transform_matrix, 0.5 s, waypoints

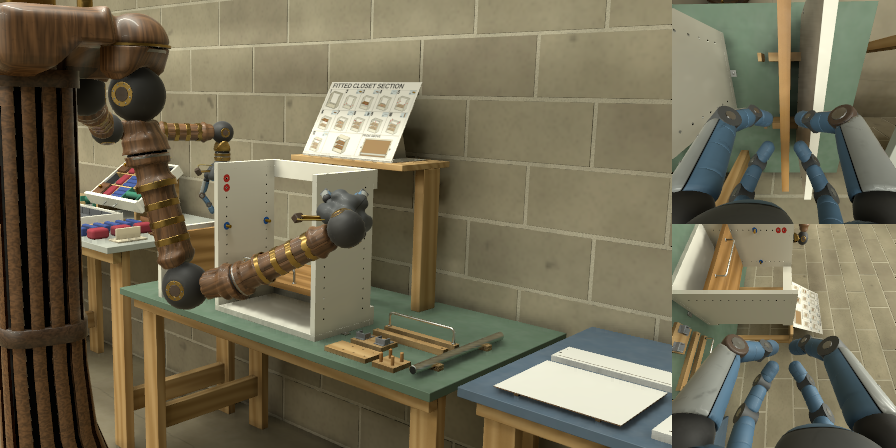R 555 -381 447, 52 86 0, 61 -37 71, 28, tips 0 -24 179, 24 0 179, 0 24 179, -24 0 178. L 667 628 304, -1 -1 -100, -86 51 0, 50, tips 0 35 179, 35 0 179, 0 -35 179, -35 0 179. Base. Camera -461 -1981 726, 52 84 -16, 85 -53 2
right matrix: -0.606 0.605 0.516 0.555 0.365 -0.365 0.856 -0.381 0.707 0.707 0.000 0.447; gripper: 0.028; thumb: 0.000 -0.024 0.179; index: 0.024 0.000 0.179; middle: 0.000 0.024 0.179; ring: -0.024 0.000 0.178
left matrix: -0.511 -0.860 -0.012 0.667 -0.860 0.511 -0.013 0.628 0.018 0.004 -1.000 0.304; gripper: 0.050; thumb: 0.000 0.035 0.179; index: 0.035 0.000 0.179; middle: 0.000 -0.035 0.179; ring: -0.035 0.000 0.179
base: 0.000 0.000 0.000

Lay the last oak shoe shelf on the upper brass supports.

right matrix: -0.607 0.605 0.516 0.555 0.364 -0.365 0.857 -0.381 0.707 0.708 0.001 0.447; gripper: 0.029; thumb: 0.000 -0.025 0.179; index: 0.023 0.000 0.179; middle: 0.000 0.025 0.179; ring: -0.025 0.000 0.179
left matrix: -0.503 -0.864 0.008 0.674 -0.864 0.503 0.003 0.630 -0.007 -0.005 -1.000 0.221; gripper: 0.051; index: 0.035 0.000 0.178; middle: 0.000 -0.035 0.178; ring: -0.034 0.000 0.179
